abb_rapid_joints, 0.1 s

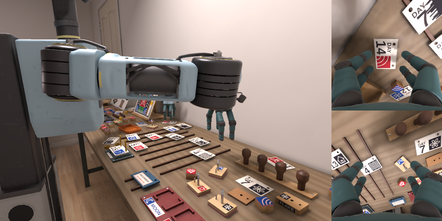R joints 84 26 -82 86 -96 95 -21, 513 -88 126, 0 0 -100, -18 -98 0, 94, tips 19 -55 131, 19 55 131, -19 56 131, -19 -55 131. L joints 83 59 -97 57 -86 77 -127, 534 497 44, 0 0 -100, -57 -82 0, 58, tips 19 37 131, 19 -37 131, -19 -37 131, -19 37 131. Torso joints 713. Base. Camera 123 -657 357, 31 93 -22, 95 -32 -4
T_ROB_R: MoveAbsJ [83.5,26.4,-81.9,85.6,-96.4,94.5,-20.9], vmax, fine, tool0;
T_ROB_R: g_MoveTo 94.2;
T_ROB_R: Set_thumb [18.5,-55.2,131.0];
T_ROB_R: Set_index [18.6,55.2,131.0];
T_ROB_R: Set_middle [-18.6,55.5,131.1];
T_ROB_R: Set_ring [-18.6,-55.0,131.0];
T_ROB_L: MoveAbsJ [83.4,58.9,-96.8,56.8,-86.0,77.5,-127.0], vmax, fine, tool0;
T_ROB_L: g_MoveTo 57.9;
T_ROB_L: Set_thumb [18.6,37.1,131.1];
T_ROB_L: Set_index [18.6,-37.1,130.8];
T_ROB_L: Set_middle [-18.6,-37.1,130.8];
T_ROB_L: Set_ring [-18.6,37.0,131.2];
Set_torso [713.3];
Set_base [0.0,0.0,0.0];

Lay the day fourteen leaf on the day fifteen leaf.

T_ROB_R: g_MoveTo 94.1;
T_ROB_R: Set_thumb [18.5,-55.3,131.0];
T_ROB_R: Set_index [18.6,55.3,131.0];
T_ROB_R: Set_middle [-18.6,55.0,131.1];
T_ROB_R: Set_ring [-18.6,-54.6,131.0];
T_ROB_L: MoveAbsJ [80.3,57.7,-96.9,54.4,-85.4,74.4,-128.3], vmax, fine, tool0;
T_ROB_L: g_MoveTo 58.4;
T_ROB_L: Set_thumb [18.6,37.3,131.2];
T_ROB_L: Set_index [18.6,-37.4,130.8];
T_ROB_L: Set_middle [-18.6,-37.4,130.8];
T_ROB_L: Set_ring [-18.6,37.4,130.8];
Set_base [0.0,-0.2,0.0];
